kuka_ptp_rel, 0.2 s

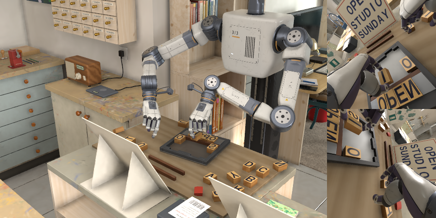R joints 46 49 -63 100 63 -48 -22, 555 -176 66, 19 -9 -98, 46 89 1, 33, tips 15 14 124, 15 79 125, 6 43 74, -10 41 65, -21 39 59. L joints 35 14 -67 113 2 -105 74, 447 -6 77, 0 1 -100, -99 -14 0, 25, tips 15 -19 124, 15 -74 125, 7 -44 63, -10 -41 57, -22 -41 52. Torso joints 824. Base. Camera 1596 930 825, -65 -65 -39, -70 72 -2

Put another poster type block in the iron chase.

R: PTP_REL {A1 2.79, A2 -0.15, A3 -0.13, A4 -8.87, A5 17.93, A6 -1.39, A7 -29.52}
R: GRIP(32.8)
L: PTP_REL {A1 0.89, A2 -4.20, A3 -0.30, A4 -5.12, A5 -0.87, A6 0.41, A7 0.37}
L: GRIP(9.6)
L: SET_middle({middle_x 0.0, middle_y -1.0, middle_z -0.7})
